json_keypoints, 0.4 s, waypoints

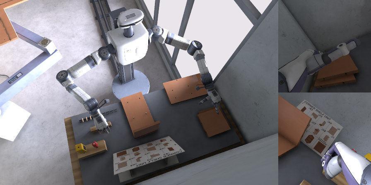R 603 -429 131, 40 9 -91, 92 -1 40, 0, tips 21 44 80, 17 47 124, 7 44 74, -10 41 66, -23 39 60. L 786 315 109, 42 -12 -90, -91 -10 -40, 40, tips 123 -19 41, 22 -108 123, 5 -40 64, -10 -37 58, -22 -38 55. Base. Camera 981 -389 1412, -38 20 -90, 45 89 0
{"right": {"points": [555.1, -440.0, 240.7, 593.4, -428.6, 127.1, 611.8, -428.8, 135.1], "thumb": [21.2, 44.1, 80.4], "index": [17.3, 47.5, 124.4], "middle": [6.5, 44.0, 74.5], "ring": [-10.3, 40.6, 66.1], "little": [-22.6, 38.6, 60.1]}, "left": {"points": [735.7, 329.7, 216.9, 758.2, 312.1, 96.5, 813.0, 318.4, 121.0], "thumb": [123.3, -18.9, 41.2], "index": [21.7, -108.4, 123.2], "middle": [5.4, -40.2, 63.8], "ring": [-9.7, -37.4, 58.4], "little": [-22.2, -37.7, 54.7]}, "base": [0.0, 0.0, 0.000]}

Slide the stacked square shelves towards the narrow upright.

{"right": {"points": [555.1, -440.1, 240.8, 593.5, -428.7, 127.3, 611.8, -428.9, 135.2], "thumb": [21.4, 44.2, 80.8], "index": [17.5, 47.5, 124.5], "middle": [6.5, 44.0, 74.4], "ring": [-10.0, 40.4, 66.8], "little": [-22.5, 38.2, 60.7]}, "left": {"points": [774.1, 425.5, 187.7, 798.5, 409.6, 67.4, 852.8, 420.2, 92.2], "thumb": [123.4, -18.8, 41.2], "index": [21.7, -108.6, 123.5], "middle": [5.9, -39.9, 63.7], "ring": [-9.8, -37.5, 58.2], "little": [-22.1, -37.6, 54.7]}, "base": [-0.1, 0.0, 0.000]}
